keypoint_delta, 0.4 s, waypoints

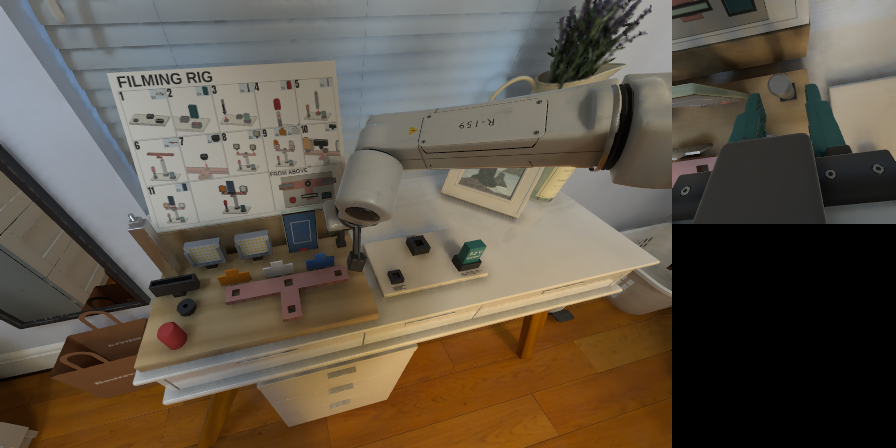R 16 387 394, -12 83 55, 97 0 22, 39. Base. Head 4 44. Camera 1254, 0 70 72, 100 0 0

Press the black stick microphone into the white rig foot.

R497529518499499499499500499 E500500
